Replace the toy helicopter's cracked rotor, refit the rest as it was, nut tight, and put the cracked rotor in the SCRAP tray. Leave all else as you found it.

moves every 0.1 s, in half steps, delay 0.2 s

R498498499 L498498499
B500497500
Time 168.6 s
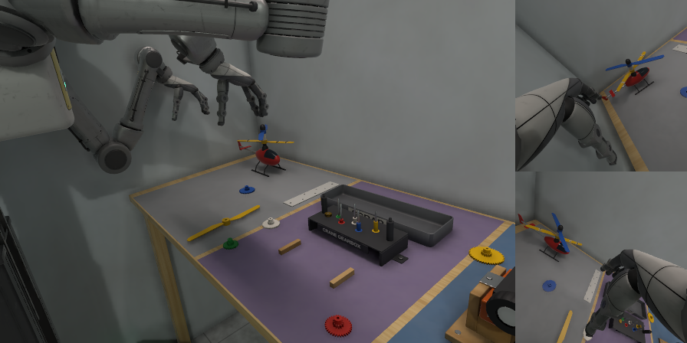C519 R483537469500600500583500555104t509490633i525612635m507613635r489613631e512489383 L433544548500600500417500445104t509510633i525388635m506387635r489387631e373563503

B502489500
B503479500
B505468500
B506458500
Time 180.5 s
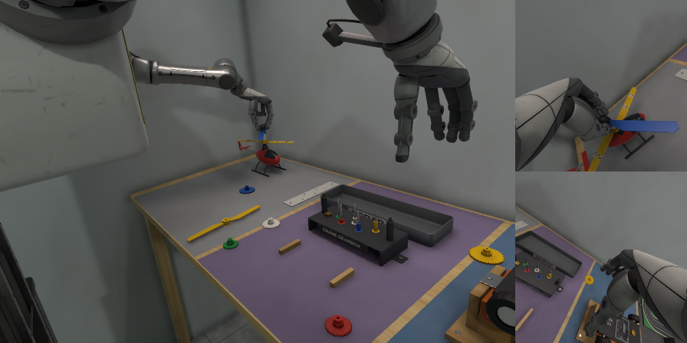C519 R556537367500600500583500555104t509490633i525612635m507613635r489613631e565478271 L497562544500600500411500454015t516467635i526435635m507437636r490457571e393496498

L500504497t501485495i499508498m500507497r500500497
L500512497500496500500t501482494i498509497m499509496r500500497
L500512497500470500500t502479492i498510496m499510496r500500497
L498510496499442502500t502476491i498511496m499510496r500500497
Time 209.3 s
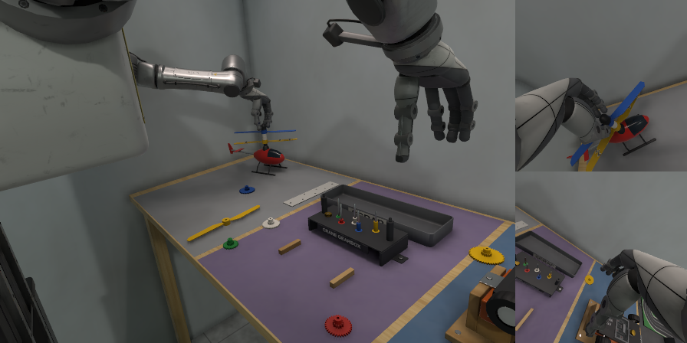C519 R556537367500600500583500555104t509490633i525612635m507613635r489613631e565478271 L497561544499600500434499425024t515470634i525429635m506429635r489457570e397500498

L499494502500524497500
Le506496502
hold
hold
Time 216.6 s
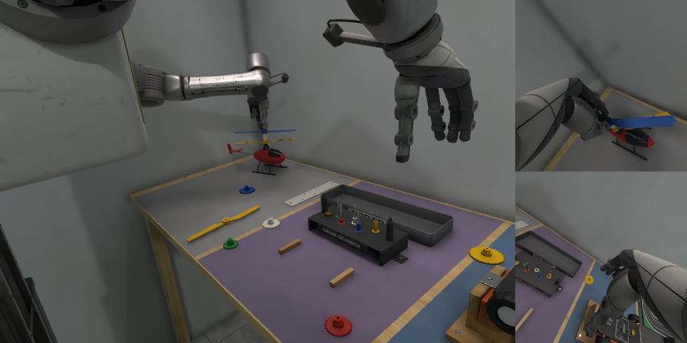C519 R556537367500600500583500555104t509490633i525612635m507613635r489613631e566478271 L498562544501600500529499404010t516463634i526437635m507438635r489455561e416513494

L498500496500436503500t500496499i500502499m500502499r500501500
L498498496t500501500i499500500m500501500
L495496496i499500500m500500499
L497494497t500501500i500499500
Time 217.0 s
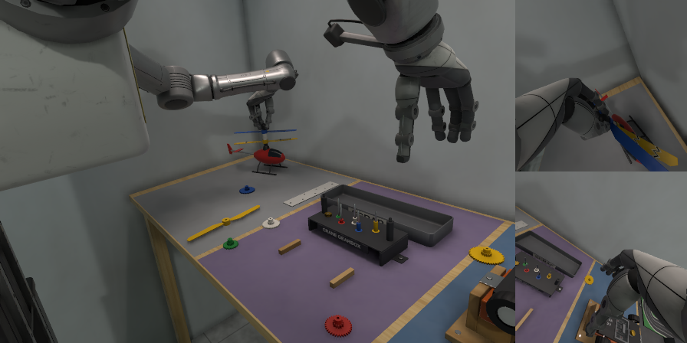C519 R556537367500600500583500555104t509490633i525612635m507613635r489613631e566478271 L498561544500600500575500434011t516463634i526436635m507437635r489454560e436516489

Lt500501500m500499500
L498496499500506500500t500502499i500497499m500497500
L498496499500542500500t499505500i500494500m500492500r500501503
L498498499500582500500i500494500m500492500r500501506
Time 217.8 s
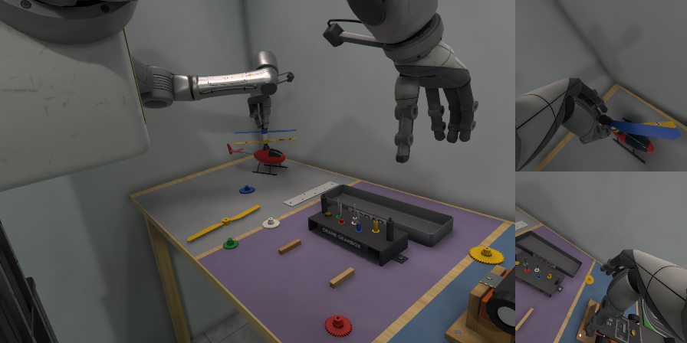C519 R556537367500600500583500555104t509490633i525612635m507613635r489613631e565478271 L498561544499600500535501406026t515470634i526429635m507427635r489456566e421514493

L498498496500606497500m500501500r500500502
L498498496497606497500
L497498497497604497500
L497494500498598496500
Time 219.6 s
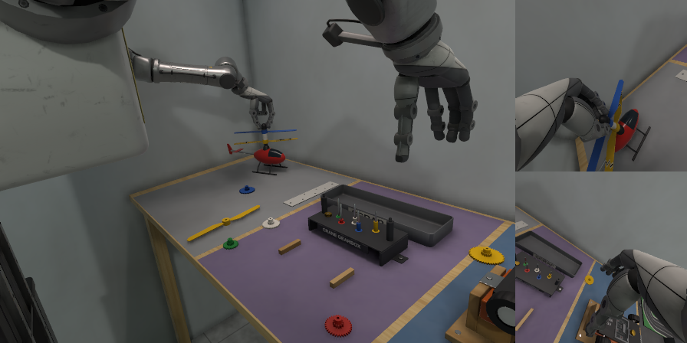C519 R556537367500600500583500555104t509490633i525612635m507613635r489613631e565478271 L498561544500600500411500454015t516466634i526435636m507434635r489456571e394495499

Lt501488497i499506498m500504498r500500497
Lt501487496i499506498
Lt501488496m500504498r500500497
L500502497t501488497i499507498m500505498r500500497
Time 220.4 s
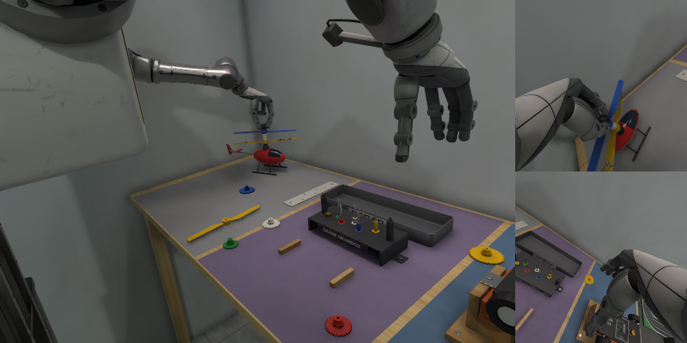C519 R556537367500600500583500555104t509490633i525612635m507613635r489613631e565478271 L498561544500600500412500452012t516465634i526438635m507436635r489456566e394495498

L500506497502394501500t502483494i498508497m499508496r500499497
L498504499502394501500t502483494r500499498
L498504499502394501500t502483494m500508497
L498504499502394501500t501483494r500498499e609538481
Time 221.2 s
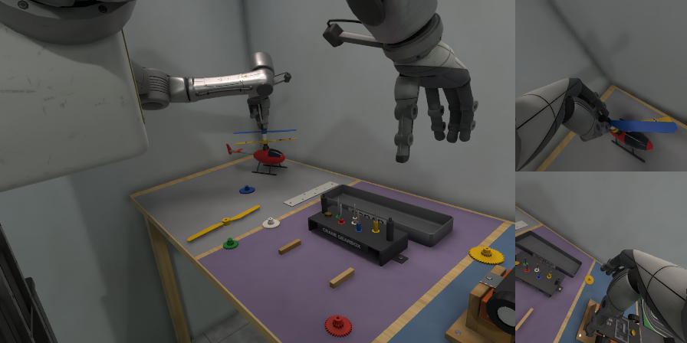C519 R556537367500600500583500555104t509490633i525612635m507613635r489613631e566478271 L498561544501600500538499407011t516464634i526438635m507436635r489453560e422516492

L498498496500476503500t500501500i500499500m501500500
L497496497m500499500
L497494497t500501500
Li500499500m500499500
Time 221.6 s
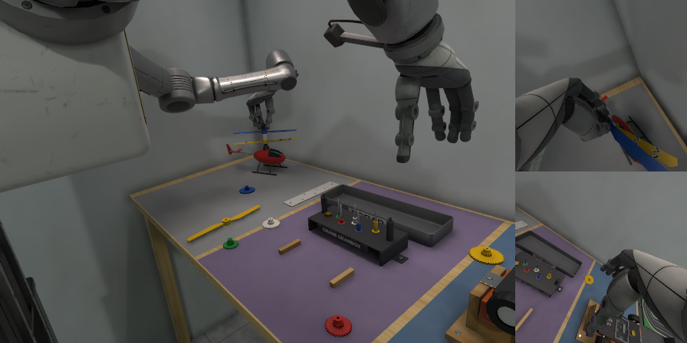C519 R556537367500600500583500555104t509490633i525612635m507613635r489613631e566478271 L498561544500600500575500434012t516465634i526438635m507435635r489453560e437517487

L500496497500508500500t500502500i500497500m500497500
L498498499500544500500t499505500i500492500m500495500r500502503e456494515
L496498499500582500500t499504500i499493500r500501505
L494498498500600500500t500501500r500501506
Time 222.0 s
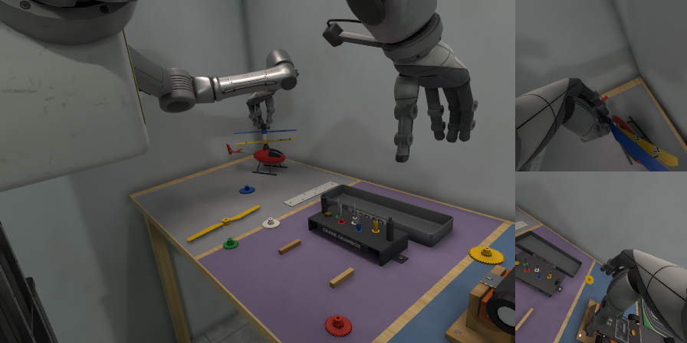C519 R556537367500600500583500555104t509490633i525612635m507613635r489613631e565478271 L498561544500600500574500433017t516467634i526435635m507433635r489453560e437517488

L494498498498604499500i500499500r500501506e392472527
L497498497498606499500r500501505
L498496499500606497500r500502504
L500498497498606496500
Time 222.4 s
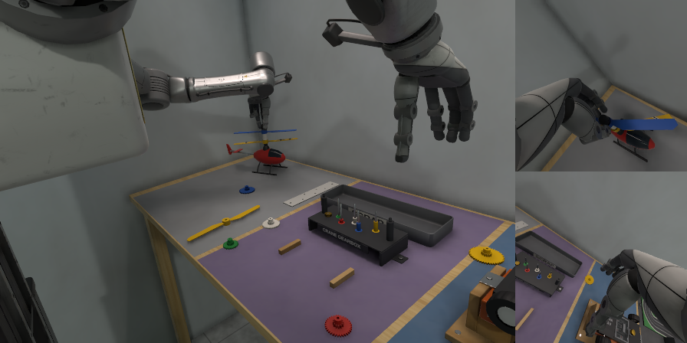C519 R556537367500600500583500555104t509490633i525612635m507613635r489613631e565478271 L498561543499600500526501403025t515470634i525429635m507429635r489455566e416514493

L498496499497606497500e433446512
L497496497500604497500
L497494500500596497500
L499492502499562494500
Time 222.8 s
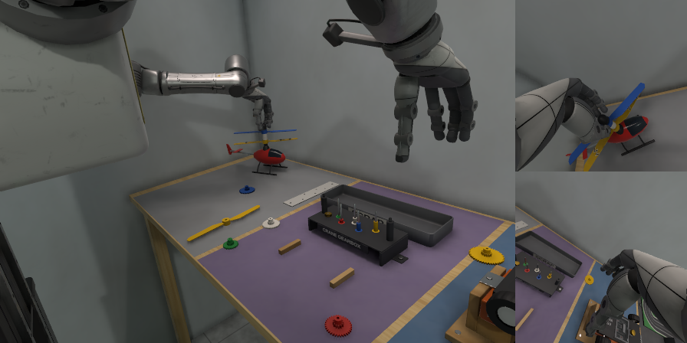C519 R556537367500600500583500555104t509490633i525612635m507613635r489613631e565478271 L498561543498600500441499419025t515470634i526429635m507429635r489457571e398504496

hold
hold
L498496499500500500500
hold
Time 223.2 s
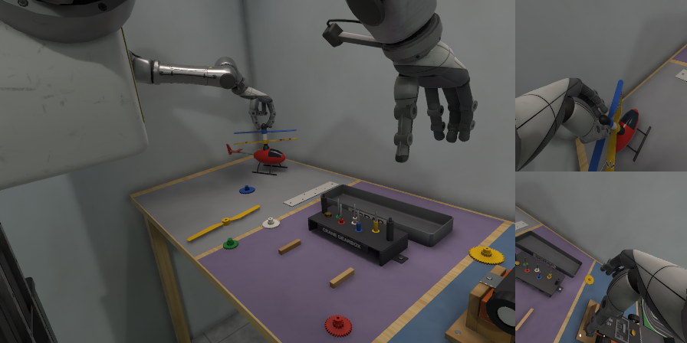C519 R556537367500600500583500555104t509490633i525612635m507613635r489613631e565478271 L498561544500600500411500454025t515470634i526429635m507429635r489457571e394496498

hold
L498498496
L498500493t500498500i500501500m500502500
Lt501495500i500504500m500505500
Li500504500m500505500
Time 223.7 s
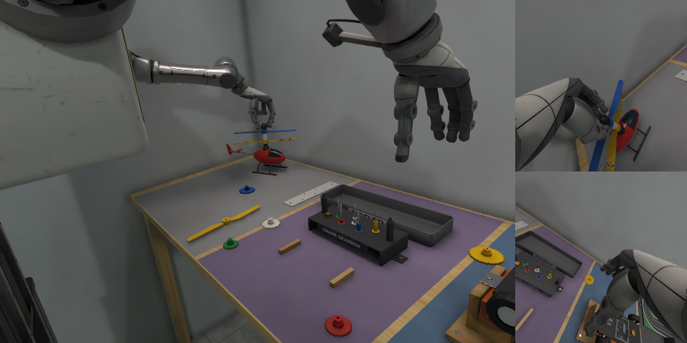C519 R556537367500600500583500555104t509490633i525612635m507613635r489613631e565478271 L498561543500600500411500454025t515470634i526429635m507429635r489457571e394496498

Lt501496500i500505500m500505500
Lt501496500i500505500m500505500
Lt500501500i500505500m500500499
Li500505500m500499499
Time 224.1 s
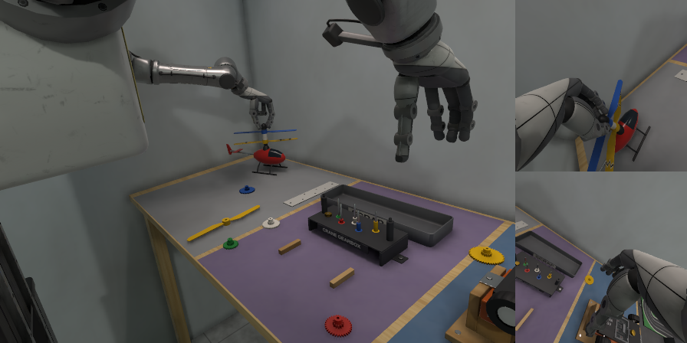C519 R556537367500600500583500555104t509490633i525612635m507613635r489613631e565478271 L498561543500600500411500454015t516465634i526434635m507434636r489457571e394496498

Lt500496499i499501500m500504499
Lt501489497i499503498m500507498r500499498
Lt501489497i499503498r500500497
Lt501488497i499505498m499506498r500500497
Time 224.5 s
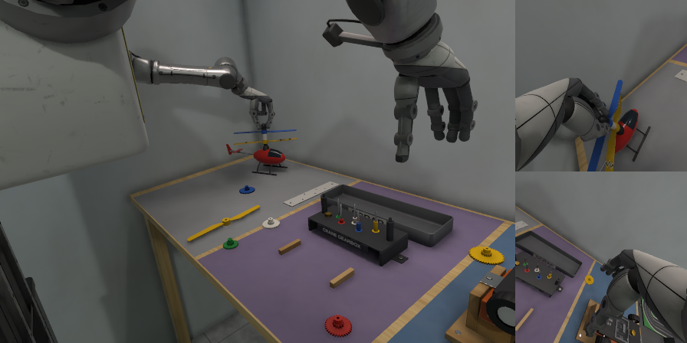C519 R556537367500600500583500555104t509490633i525612635m507613635r489613631e565478271 L498561543500600500411500454013t516465634i526437636m507435635r489457571e394496498

L498500499t501488497m499507498r500500497
L498504499500494500500t501488497r500500497
L500506497499460502500t501489496r500500497
L498504496499422502500t501486496i499506498m500508497r500499497
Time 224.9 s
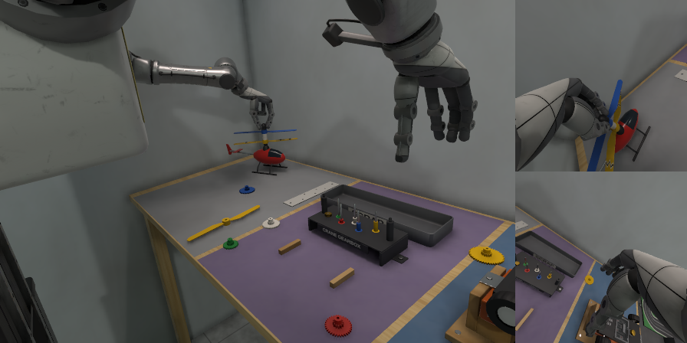C519 R556537367500600500583500555104t509490633i525612635m507613635r489613631e565478271 L498561543500600500411500454011t516463634i526437635m507436635r489457567e394496498

L500504497500400500500t501485495i498507498m500509496r500499497
L500504497502396501500t501484495r500499497
L500504497502394501500t501484495e580552488
L500504497502394501500t500484495r500499498
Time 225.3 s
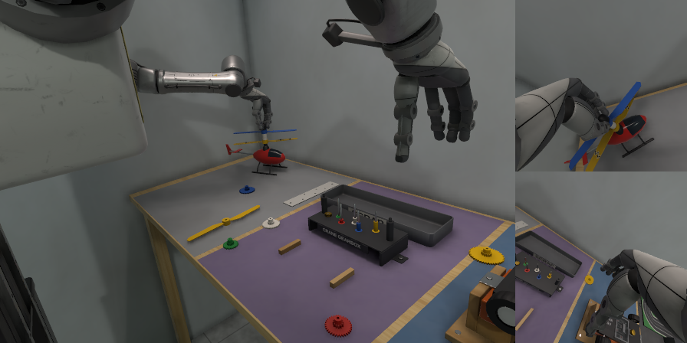C519 R556537367500600500583500555104t509490633i525612635m507613635r489613631e565478271 L498561543500600499443500418010t516463634i526437635m507436635r489456563e397504496

L500504497502394501500t500484495
L498504499500394503500t500484495r500498499
L498504499500394503500t500484495e625520471
L500504497500400503500t500487496i499506498m500507497
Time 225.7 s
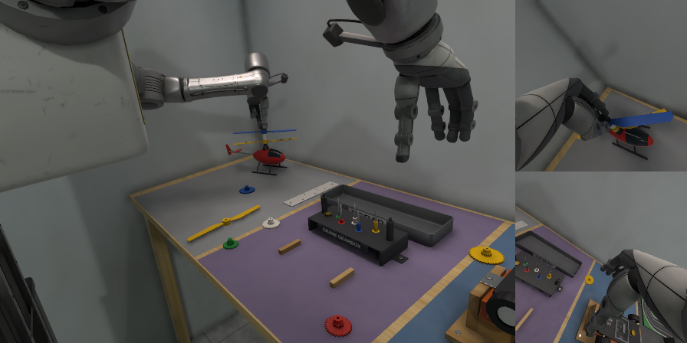C519 R556537367500600500583500555104t509490633i525612635m507613635r489613631e566478271 L498561543501600500517500401010t516463634i525437635m507437635r489455561e415515493

L498500496500434503500t500495499i500502499m500503499r500501500
L498498496500474503500t500501500i500499500m500499500
L497496497
L497494497i499499500
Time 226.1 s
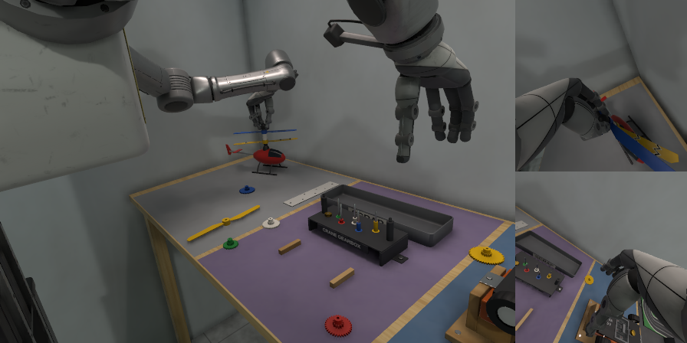C519 R556537367500600500583500555104t509490633i525612635m507613635r489613631e566478271 L498561543500600500575500434011t516464634i526437635m507436635r489454560e436517488

Lt500501500i500499500m500499500
L498496499500506500500t500502500i500497500m500497500
L498498499500540500500t499505500i500494500m500494500r500501503
L497498497500578500500i500494500m500494500r500501506e417492525
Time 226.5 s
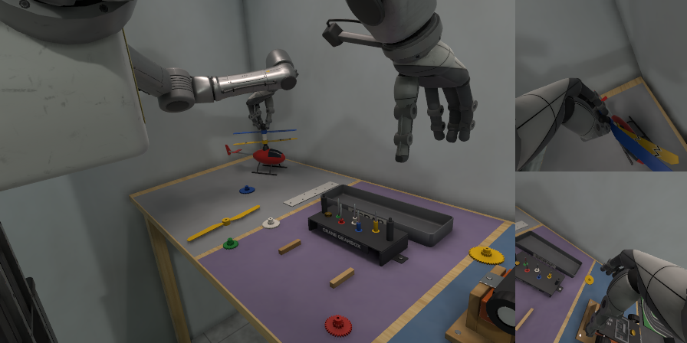C519 R556537367500600500583500555104t509490633i525612635m507613635r489613631e565478271 L498561543500600500575500434015t516466634i525435635m507434636r489454560e437517488

L496498499500600500500t500502500r500502507
L496498499498606499500i500499500m500499500r500501506
L497498497498606499500m500501500r500501505
L497498497500604497500e401456519
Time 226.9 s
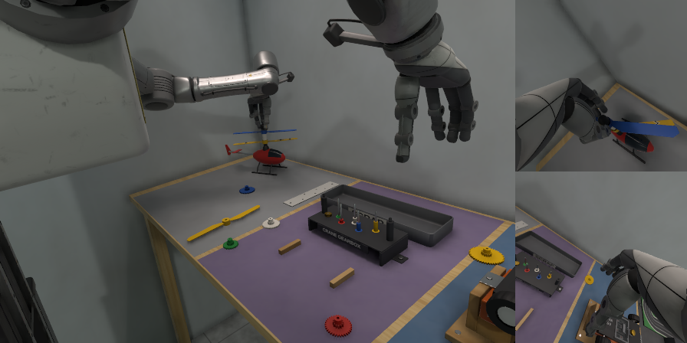C519 R556537367500600500583500555104t509490633i525612635m507613635r489613631e565478271 L498561543499600500537501407026t515470634i525429635m507428636r489456566e422516492

L497498497500606497500
L497496497497606497500
L498494499497604497500
L498494499498600496500
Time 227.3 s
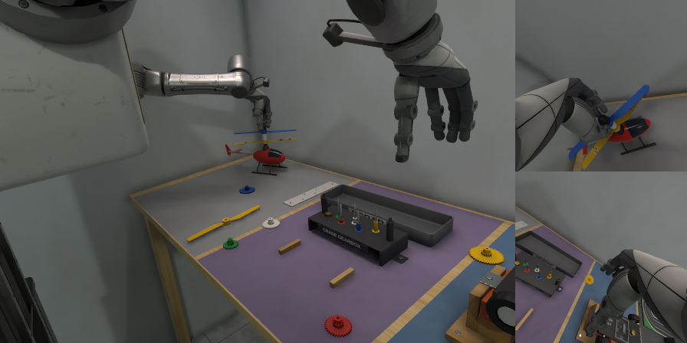C519 R556537367500600500583500555104t509490633i525612635m507613635r489613631e565478271 L498561543498600500452500413025t515470634i525429635m507429636r489457571e401507496

L500492500499566494500
L500494500501524496500
L498496499
hold
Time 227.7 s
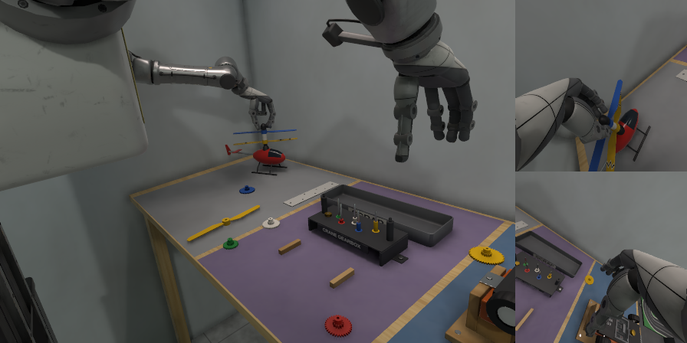C519 R556537367500600500583500555104t509490633i525612635m507613635r489613631e565478271 L498561543500600500412500453025t515470634i525429635m507429636r489457571e394497498

hold
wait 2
L498498496t500498500i500501500m500502500
Lt501495500i500505500m500506500
Lt501495500
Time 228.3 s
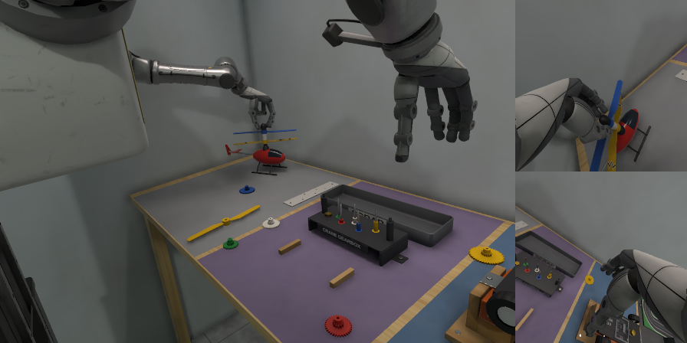C519 R556537367500600500583500555104t509490633i525612635m507613635r489613631e565478271 L498561543500600500411500453025t515470634i525429635m507429636r489457571e394496498

Lt501495500i500505500m500506500
Lt500501500i500505500m500506500
Lt500501500i500505500m500501500
Li500505500m500500499
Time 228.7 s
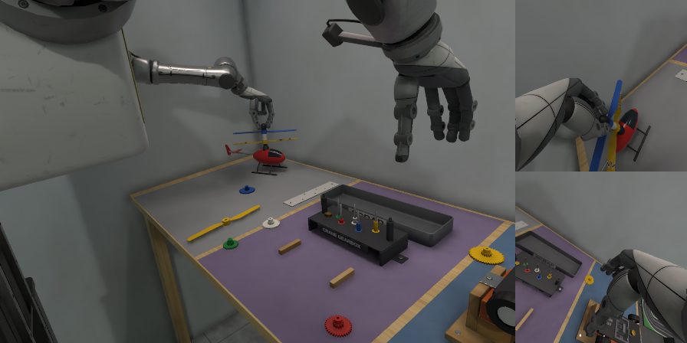C519 R556537367500600500583500555104t509490633i525612635m507613635r489613631e565478271 L498561543500600500412500453015t516466635i525434635m507434636r489457571e394496498

L497498497t500498500i500502500m500502499
Lt501491498i499503499m500506498
Lt501486496i499505498m499509497r500500497
Lt501486496
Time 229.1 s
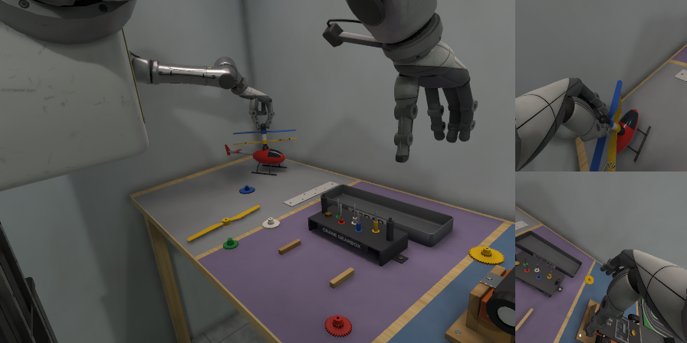C519 R556537367500600500583500555104t509490633i525612635m507613635r489613631e565478271 L498561543500600500411500453014t516467635i526438636m507436636r489457571e394496498

L500502497t501486496i499506498r500500497
L500506497500494500500t501486496m500508497r500500497
L500506497499460502500t501485496i499507498r500500497
L500506497499422502500t501483494i498508497m500509496r500500497
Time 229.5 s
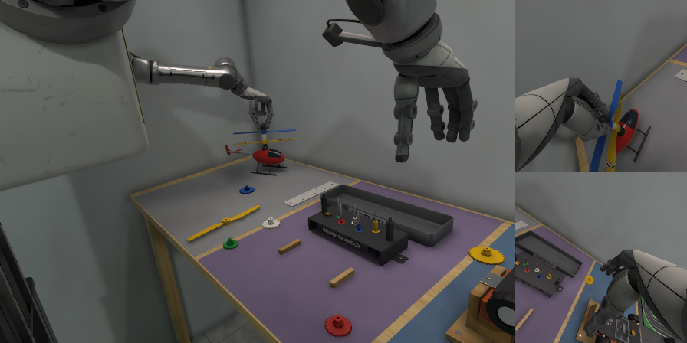C519 R556537367500600500583500555104t509490633i525612635m507613635r489613631e565478271 L498561543500600501412501453011t516466634i526439635m506438636r489457568e393496498

L500504497500402500500t501482494r500499497
L500504497502396501500t501482494r500499497
L500504497502396501500t501482494r500499497e580550488
L500504497502394501500t501482495r500499498
